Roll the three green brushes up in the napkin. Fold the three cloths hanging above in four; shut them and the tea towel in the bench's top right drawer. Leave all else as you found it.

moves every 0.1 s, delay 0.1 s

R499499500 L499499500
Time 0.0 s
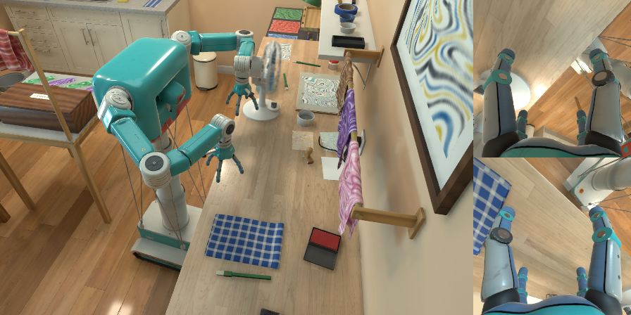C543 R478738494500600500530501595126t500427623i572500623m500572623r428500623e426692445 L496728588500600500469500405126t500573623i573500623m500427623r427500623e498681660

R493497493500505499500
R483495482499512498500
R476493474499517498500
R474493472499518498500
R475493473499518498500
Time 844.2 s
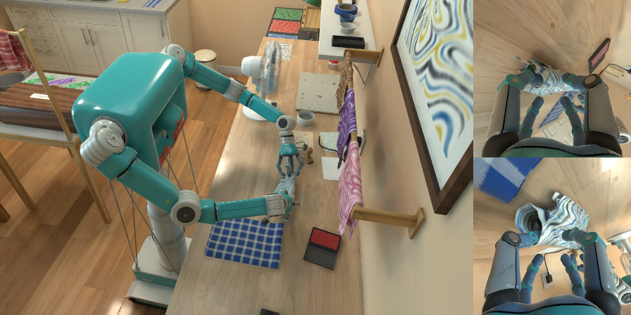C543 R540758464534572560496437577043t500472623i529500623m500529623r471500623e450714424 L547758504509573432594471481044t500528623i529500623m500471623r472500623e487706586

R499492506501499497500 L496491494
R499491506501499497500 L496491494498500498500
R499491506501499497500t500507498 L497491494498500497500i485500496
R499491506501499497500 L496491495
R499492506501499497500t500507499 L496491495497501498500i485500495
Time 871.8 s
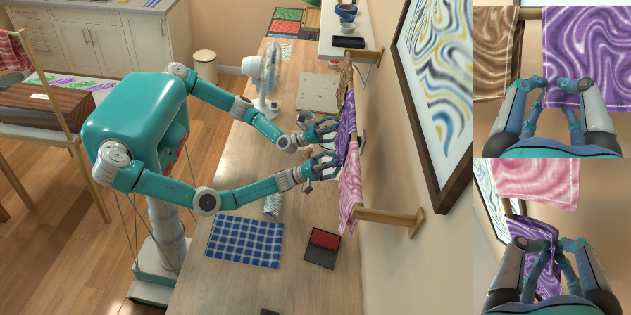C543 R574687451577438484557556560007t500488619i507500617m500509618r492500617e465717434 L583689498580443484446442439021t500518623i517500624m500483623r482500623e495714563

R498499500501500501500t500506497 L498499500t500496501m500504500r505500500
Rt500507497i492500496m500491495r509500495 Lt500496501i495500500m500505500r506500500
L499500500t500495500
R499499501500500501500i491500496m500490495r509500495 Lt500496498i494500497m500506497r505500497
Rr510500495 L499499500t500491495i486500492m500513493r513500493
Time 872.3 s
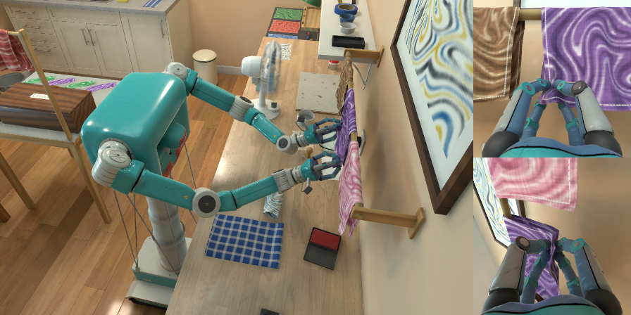C543 R574687451578440484556556561006t500489620i507500618m500509619r492500618e464718433 L583689497579442483445443439009t500512624i511500624m500489624r489500624e495714562

R499499500t500507496 L499499501t500487492i479500487m500519488r518500488
Rt500508496i490500495m500489495 Lt500487493i479500487m500519488r518500489
Rm500489494
Rr511500494
Rt500509496
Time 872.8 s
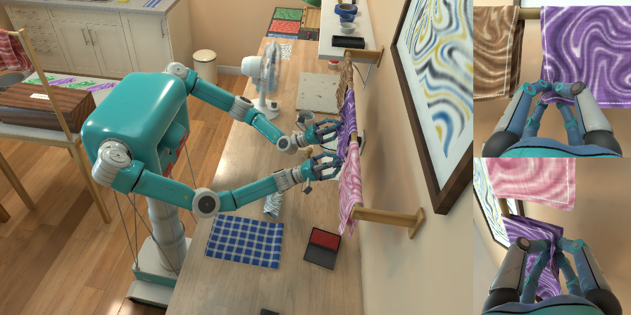C543 R574687451579441484555557561006t500489621i507500619m500509619r492500619e464718433 L583689497579442483445443439002t500508622i509500623m500493622r493500621e495714562

Ri489500494
Rt500509495m500488493
Rr512500493
Ri488500493
hold
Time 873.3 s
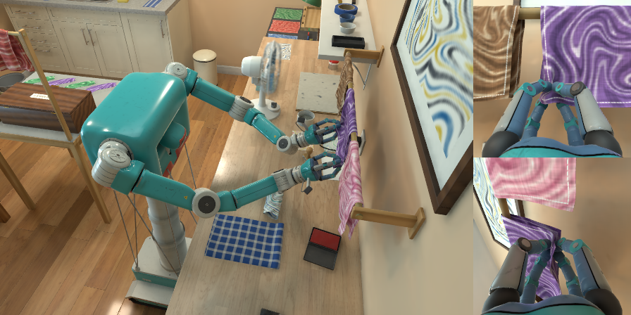C543 R574687451579441484555557561006t500490621i507500619m500509620r493500619e464718433 L583689497580442483445443439002t500508622i509500623m500493622r493500622e495714562

Rt500510495
R499499501500500501500
R492500502500499504500 L492499501500501503500
R484500503501499507500t500510494m500487493 L483499503501501507500
R478499503502498509500r513500493 L478498505503502509500
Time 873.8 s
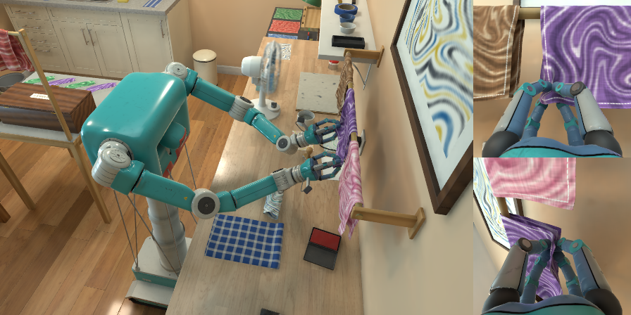C543 R573688451581443484553558561005t500490622i507500620m500509620r493500619e463720432 L582689497580443483446442439002t500508622i509500623m500493622r493500622e494715564

R477498504501498510500e478532501 L477498505503502510500
R478499503501498510500e479528505 L478499505503502509500
R478499503501499509500 L478499505503502509500
R477498503501499509500 L477498505503502509500
R477499504501499510500 L477498505503502510500
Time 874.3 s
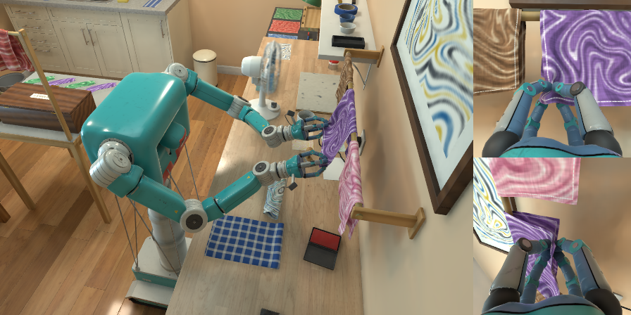C543 R562689453590459486540565565005t500490622i507500620m500508620r493500620e452735432 L571690500588459478455436438002t500508622i509500623m500493622r494500621e492722576

R478499503501498510500 L478498505503502510500
R479500504501498510500 L478499504502501510500
R479500504501498510500i487500493 L478499504502501509500
R479500504501498510500 L479499504503502509500
R486499502501499506500m500487492 L485499504502502507500e503493510
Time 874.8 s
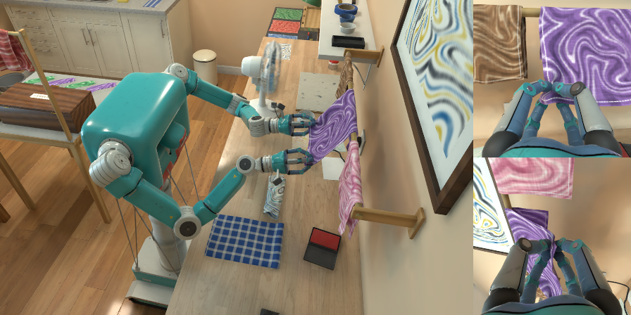C543 R551690455596476488525570567005t500490622i506500620m500508620r493500620e447739428 L559690502594477473465432436002t500508622i509500623m500493622r494500621e490723583

Ri487500492
R499499501500500501500t500511494
hold
hold
Rm500486492r514500491
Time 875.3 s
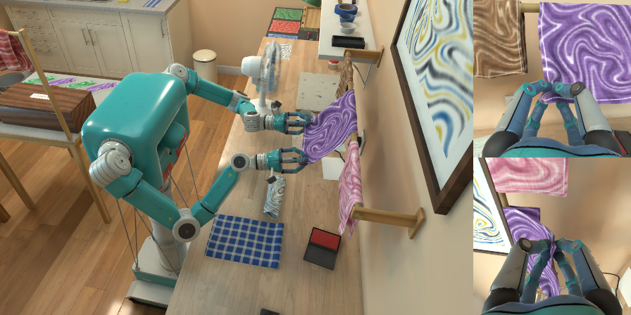C543 R547690456598483489520571568005t500490622i506500620m500508620r493500620e447740426 L556691503594483471468431435002t500508622i509500623m500493622r494500621e491722586

L499498500
hold
L499497500
hold
L499498500
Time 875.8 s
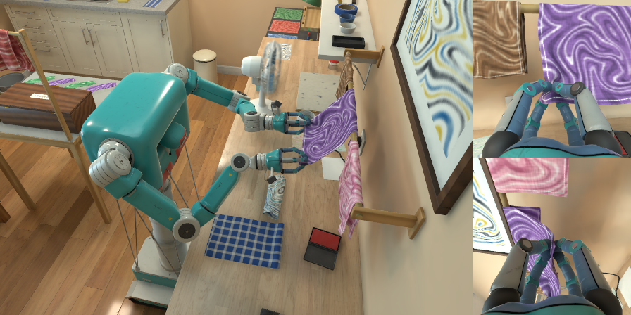C543 R547690456598483489520571568004t500490622i506500620m500508620r493500620e447740426 L556690503594483471468431435002t500508622i509500623m500493622r494500621e491721586

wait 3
R499497500 L499497500
R499492500e501492496 L499492500e502489502
R499485500e501483493 L499485501e504476504
R498477500e502476493 L498477501e505469504
R498473500e504474493 L498473500e505467503
